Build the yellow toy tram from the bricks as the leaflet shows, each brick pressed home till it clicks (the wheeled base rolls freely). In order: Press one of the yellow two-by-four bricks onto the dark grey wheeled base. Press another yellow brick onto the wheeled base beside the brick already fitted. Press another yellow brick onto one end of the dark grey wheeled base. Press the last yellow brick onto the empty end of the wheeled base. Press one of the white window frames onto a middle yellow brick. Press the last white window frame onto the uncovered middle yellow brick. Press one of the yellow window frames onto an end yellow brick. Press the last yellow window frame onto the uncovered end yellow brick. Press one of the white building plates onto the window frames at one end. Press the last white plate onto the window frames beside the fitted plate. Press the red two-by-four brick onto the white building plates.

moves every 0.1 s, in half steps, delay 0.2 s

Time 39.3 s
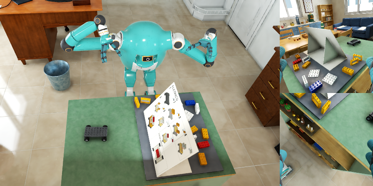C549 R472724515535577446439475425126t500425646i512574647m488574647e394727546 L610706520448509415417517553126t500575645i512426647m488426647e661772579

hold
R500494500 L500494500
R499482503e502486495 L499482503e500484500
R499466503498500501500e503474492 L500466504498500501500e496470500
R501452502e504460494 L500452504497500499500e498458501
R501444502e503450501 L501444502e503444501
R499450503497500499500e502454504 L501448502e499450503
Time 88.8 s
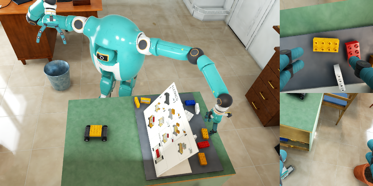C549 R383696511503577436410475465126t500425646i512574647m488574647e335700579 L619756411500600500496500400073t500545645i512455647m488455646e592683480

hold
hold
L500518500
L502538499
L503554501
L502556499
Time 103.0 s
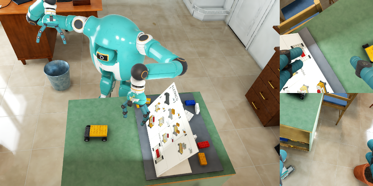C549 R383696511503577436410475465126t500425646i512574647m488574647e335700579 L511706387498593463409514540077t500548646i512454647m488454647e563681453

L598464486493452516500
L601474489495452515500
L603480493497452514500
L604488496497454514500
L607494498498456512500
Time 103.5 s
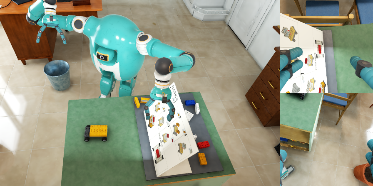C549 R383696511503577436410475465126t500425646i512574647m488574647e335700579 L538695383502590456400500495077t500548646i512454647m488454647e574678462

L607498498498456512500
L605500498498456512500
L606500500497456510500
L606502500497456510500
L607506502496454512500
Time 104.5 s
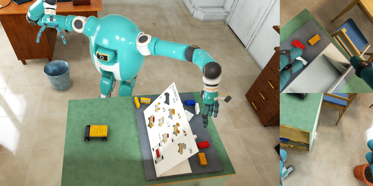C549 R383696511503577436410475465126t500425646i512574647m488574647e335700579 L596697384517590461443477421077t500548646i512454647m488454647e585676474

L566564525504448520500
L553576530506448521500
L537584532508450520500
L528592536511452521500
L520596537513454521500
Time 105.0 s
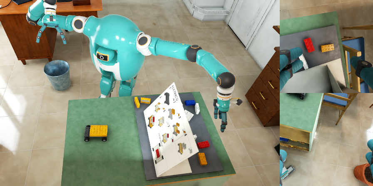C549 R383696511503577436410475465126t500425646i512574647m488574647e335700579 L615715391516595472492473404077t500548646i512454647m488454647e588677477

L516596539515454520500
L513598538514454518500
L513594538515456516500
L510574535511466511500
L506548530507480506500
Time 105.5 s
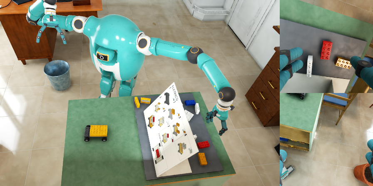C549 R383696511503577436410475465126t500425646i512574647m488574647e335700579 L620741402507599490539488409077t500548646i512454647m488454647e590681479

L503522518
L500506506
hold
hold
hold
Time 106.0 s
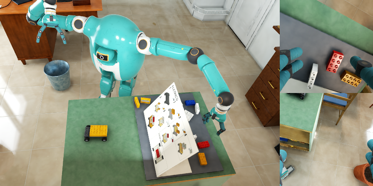C549 R383696511503577436410475465126t500425646i512574647m488574647e335700579 L621750408504600495551494414077t500548646i512454647m488454647e591683480

hold
L499498498
hold
L499500498
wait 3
B498502498
B494506491
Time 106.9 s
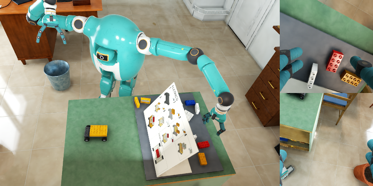C549 R383696511503577436410475465126t500425646i512574647m488574647e335700579 L621750407504600495551494414077t500548646i512454647m488454647e591683479

B489513482
B483520473
B478526465
B475531459
B473534455
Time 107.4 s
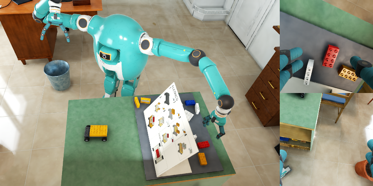C549 R388696519500577436408475471126t500425646i512574647m488574647e343700588 L619750401504600495545494411077t500548646i512454647m488454647e594683476

B472535453
B472534453
B473533455
B475529460
B479525466
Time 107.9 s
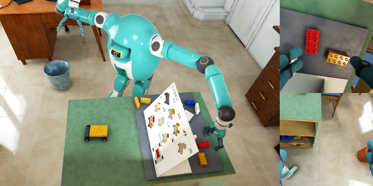C549 R407696540488577437404475488126t500425646i512574647m488574647e373700615 L614750383502600494529494405077t500548646i512454647m488454647e601683461

B484519474
B489513482
B495506491
hold
hold
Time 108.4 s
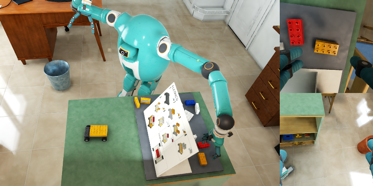C549 R420696550481577438403475498126t500425646i512574647m488574647e397700631 L609750373502600494519494402077t500548646i512454647m488454647e605683451

hold
hold
hold
hold
hold
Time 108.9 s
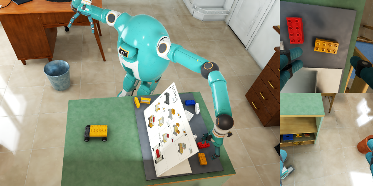C549 R420696550482577438403475498126t500425646i512574647m488574647e397700631 L609750373502600494519494402077t500548646i512454647m488454647e605683451

L498490496504508500500
L496484495510514503500
L493510492510516503500
L492540490507516501500
L493548494
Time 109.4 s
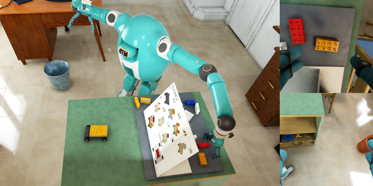C549 R420696550482577438403475498126t500425646i512574647m488574647e397700631 L608748372500600498512498401077t500548646i512454647m488454647e603685449

L497538499
L500520500
hold
hold
hold
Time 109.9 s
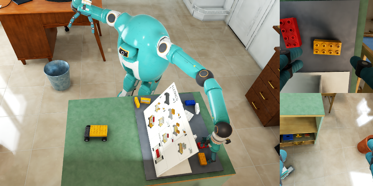C549 R420696550482577438403475498126t500425646i512574647m488574647e397700631 L607758371500600500507500400077t500548646i512454647m488454647e600692445

L502520499500502500500t500498500i500502500m500502500
L504540498t500491500i500507500m500507500
L503554497500502500500t500496500i500503500m500503500
L501558497t500489499i500509500m500508500
L502546499t500503500i500497500m500498500
L500528500
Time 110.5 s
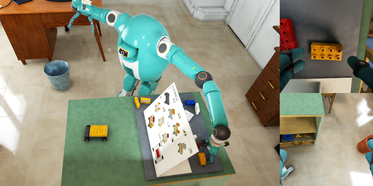C549 R420696550482577438403475498126t500425646i512574647m488574647e397700631 L608765371500600500505500400068t500542646i512458647m488458647e599696444

L500512500i500495500
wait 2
Lm500499500
Lt500496500i500504500m500504500
Lt500494500i500506500m500506500
L497500499t500493499i500506500
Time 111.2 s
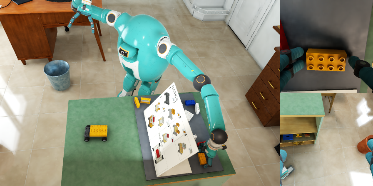C549 R420696550482577438403475498126t500425646i512574647m488574647e397700631 L608772371500600500505500400072t500545646i512456647m488456647e598699444

Lt500498500i500503500m500502500
Lt500499500i500505500m500505500
Lt500494499
L500496500t500481496i500512498m500513498
L500484500t500471492i500520496m500520496
L500466500t500469491i500523495m500523495
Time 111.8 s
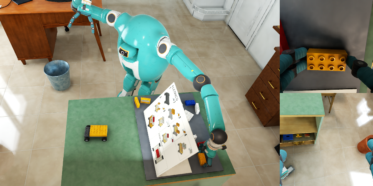C549 R420696550482577438403475498126t500425646i512574647m488574647e397700631 L607772371500600500505500400061t500540646i512462647m488462647e598699444

L500448500t500469491i500525495m500525494
L500440500
L501446502
L501462502
L500480500
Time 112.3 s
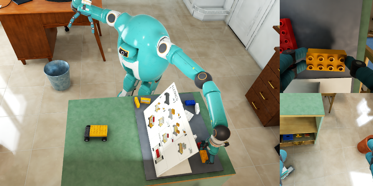C549 R420696550482577438403475498126t500425646i512574647m488574647e397700631 L607762371500600500505500400057t500537645i512463647m488463647e599694444

hold
hold
hold
Lt500471492i500524495m500524495 B502498502
B506494508
B511488517
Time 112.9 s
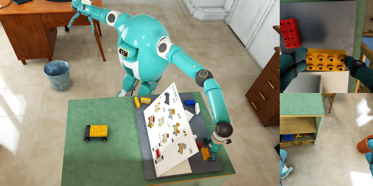C549 R420696550482577438403475498126t500425646i512574647m488574647e397700631 L608756371500600500505500400057t500537645i512463647m488463647e599692445

B517481527
B523475534
B527471539
B530469543
B532468546
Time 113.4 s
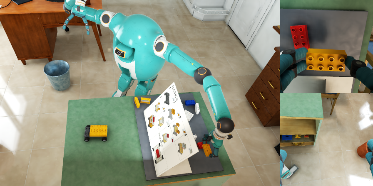C549 R411696543486577437404475490126t500425646i512574647m488574647e382700622 L611757378500600500513500401057t500537645i512463647m488463647e597692451

B532468546
B530469544
B527472539
B523476534
B518481527
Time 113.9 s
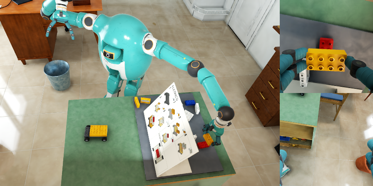C549 R391696523497577436407475474126t500425646i512574647m488574647e349700596 L616756395500600500529500404057t500537645i512463647m488463647e591692464

B513486519
B507492510
hold
hold
hold
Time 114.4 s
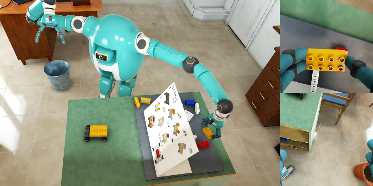C549 R381696511503577436409475466126t500425646i512574647m488574647e334700580 L618756404500600500538500408057t500537645i512463647m488463647e586692471

hold
hold
hold
hold
hold
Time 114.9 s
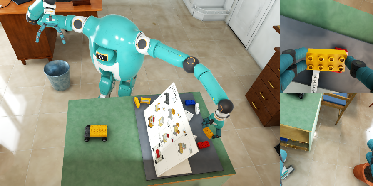C549 R382696511503577436409475466126t500425646i512574647m488574647e334700580 L618756404500600500538500407057t500537645i512463647m488463647e586692471

L497476493497508497500
L491448484491518495500
L487422473486528493500
L485408463483534490500
L485404458483538485500
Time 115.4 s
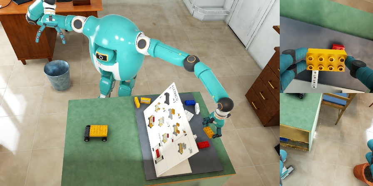C549 R382696511503577436409475466126t500425646i512574647m488574647e334700580 L618751402502600497532497405057t500537645i512463647m488463647e587689472

L483404459483538485500
L481404458485538484500
L481406458484538483500
L470408458485542480500
L460410460487546479500
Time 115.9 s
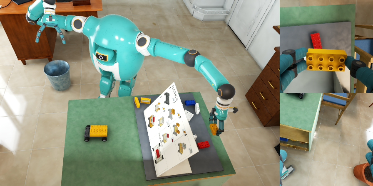C549 R382696511503577436409475466126t500425646i512574647m488574647e334700580 L613725391510597480496480402057t500537645i512463647m488463647e585682473

L445420466489548479500
L432430471492550480500
L420444479495552478500
L408458486498552479500
L399470491500552483500
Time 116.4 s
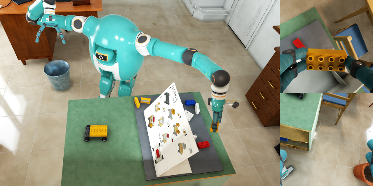C549 R382696511503577436409475466126t500425646i512574647m488574647e334700580 L601702380516592463451475417057t500537645i512463647m488463647e581677470

L395482497501550487500
L394496504502546488500
L395502506504544488500
L395506508504544488500
L391506508503544490500
